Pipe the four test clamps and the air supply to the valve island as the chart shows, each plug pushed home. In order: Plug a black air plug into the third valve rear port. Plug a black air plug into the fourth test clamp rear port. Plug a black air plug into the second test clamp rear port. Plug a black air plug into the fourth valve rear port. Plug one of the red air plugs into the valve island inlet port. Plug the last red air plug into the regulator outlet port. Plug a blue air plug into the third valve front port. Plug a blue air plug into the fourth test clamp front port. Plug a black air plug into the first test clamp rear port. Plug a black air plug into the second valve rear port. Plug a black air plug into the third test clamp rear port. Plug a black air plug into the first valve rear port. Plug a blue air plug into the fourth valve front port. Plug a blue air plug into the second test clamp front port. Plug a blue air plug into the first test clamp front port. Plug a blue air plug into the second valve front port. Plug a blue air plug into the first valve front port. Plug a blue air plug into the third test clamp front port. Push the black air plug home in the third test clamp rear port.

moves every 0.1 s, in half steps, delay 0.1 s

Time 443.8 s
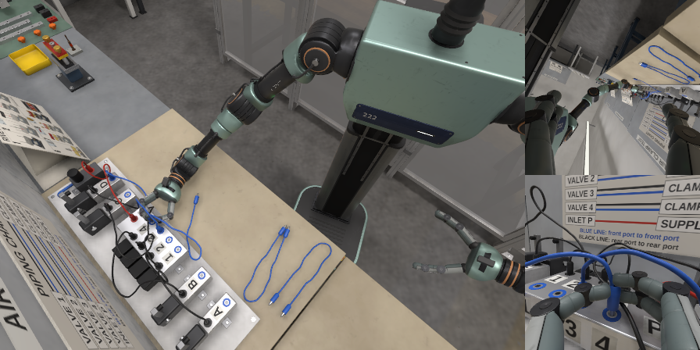C559 R414715332462493408409484539003t500490627i512508631m488512633e491668413 L615679306425535557455536418126t500575645i512426647m488426647e707657335

R500512502
R500516502
R500514502
R500498502500500500500
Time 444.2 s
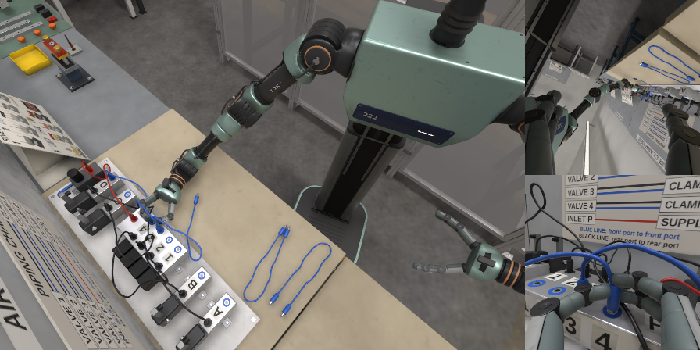C559 R414717332462492408409484539003t500490627i512508631m488512633e490668409 L615679306425534556455536418126t500575645i512426647m488426647e707657335

hold
hold
hold
R500498502
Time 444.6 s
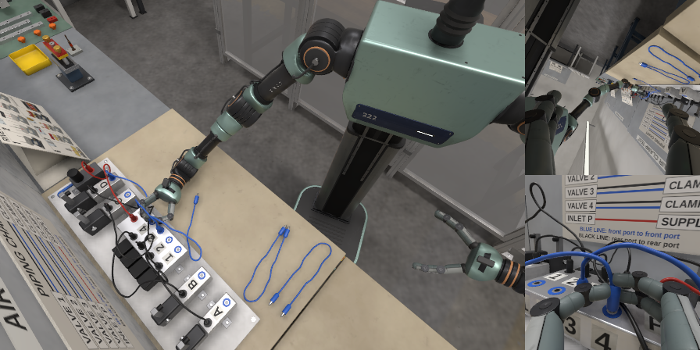C559 R414717332462493408409484539003t500490627i512508631m488512633e491668410 L615679306425535557455536418126t500575645i512426647m488426647e707657335

hold
Rt500515491m500481488
R500498500500500500500t500516490
R502498500m500480488
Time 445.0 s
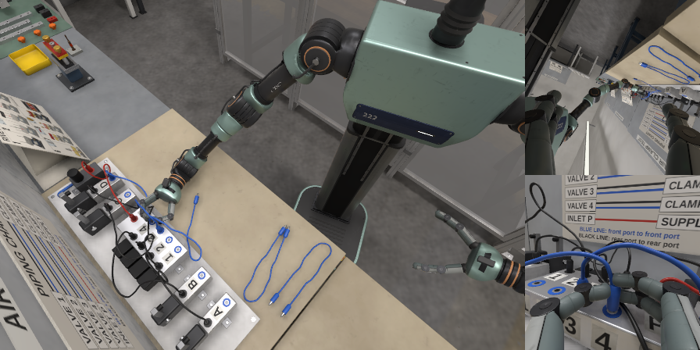C559 R414717332462493408409484539003t500490627i512508631m488512633e491668410 L615679306425535557455536418126t500575645i512426647m488426647e707657335

Rt500511493i500491492m500485490
Rt500500499i500502497m500497495
Rt500490503i500511499m500506497
Rt500488504i500512500m500508498
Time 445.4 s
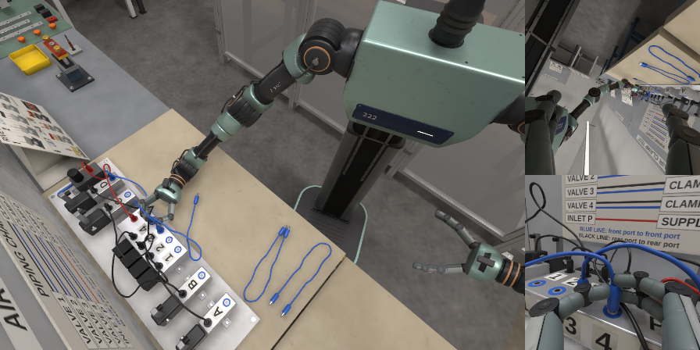C559 R414717332462493408409484539006t500489627i512510630m488513632e491668410 L615679306425535557455536418126t500575645i512426647m488426647e707657335

Rt500488503i500510500m500508498
Rt500495501i500505501m500505500
Rt500499499i500501500m500501500
Rt500501499
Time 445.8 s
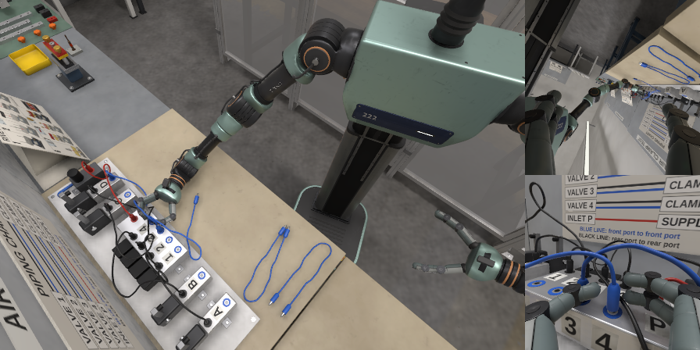C559 R414717332462493408409484539025t500478629i512521631m488521630e491668410 L615679306425535557455536418126t500575645i512426647m488426647e707657335

hold
Rt500501500
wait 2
R500498502506500491500t500501500i500499500
R499500504513500481500t500505498i500496499m500496499
R499500504514500479500t500502500i500499500m500499500
R499502504513502481500t500506497i500495498m500495498
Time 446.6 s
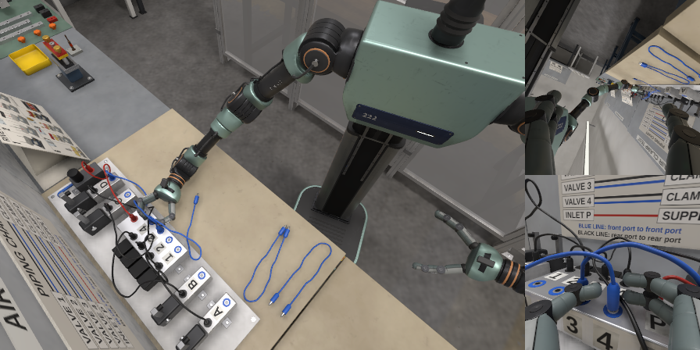C559 R413717332462500408408489538023t500480629i512519630m488520630e490667415 L615679305425535557455536418126t500575645i512426647m488426647e707657335

R501502504508502486500t500500501i500499500m500499500
Rt500504498i500496498m500495498
Rt500497502i500501501m500500501
hold
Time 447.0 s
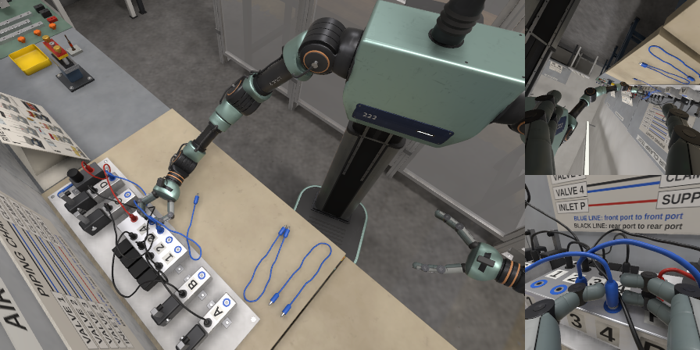C559 R413718332461509408408495538016t500484628i512516629m488518630e490665420 L615679306425535557455536418126t500575645i512426647m488426647e707657335

Rt500497502i500498502m500496501
Ri500496501m500495500
Ri500495500m500494499
Ri500495500m500494499
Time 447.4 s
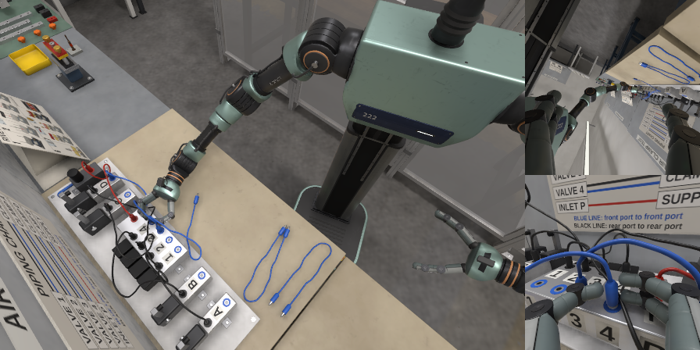C559 R413718333461509408408495538017t500481630i512514631m488517632e490665420 L615679306425535557455536418126t500575645i512426647m488426647e707657335

Ri500495500m500493499
Ri500495500
Ri500495500m500499499
Rt500502499i500499499m500497497
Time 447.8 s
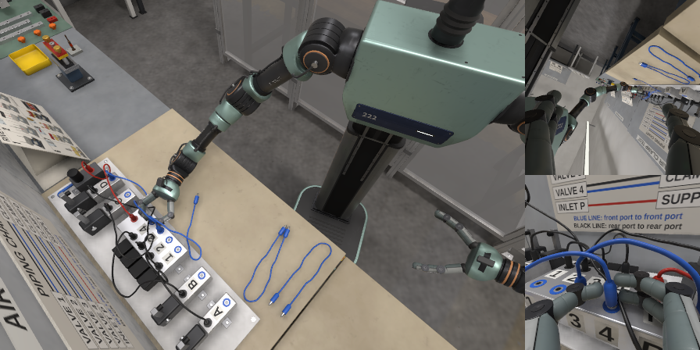C559 R413718333461509408408495538014t500481630i512509631m488514633e490665420 L615679306425535557455536418126t500575645i512426647m488426647e707657335

Rt500507497i500496497m500492496
Rt500514493i500491494m500486493
Rt500519488i500485490m500481489
R502498502t500518488i500485490
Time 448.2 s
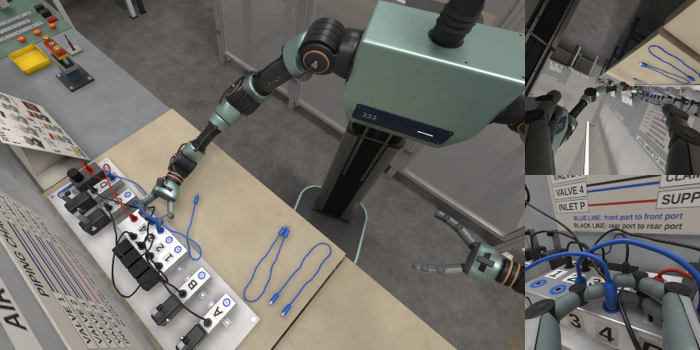C559 R413718332461509408408495538009t500485629i512508630m488513632e490665420 L615679306425535557455536418126t500575645i512426647m488426647e707657335

R502498502t500517489m500482489
Ri500484491
hold
Rt500517489
Rm500481488
hold
R500504502
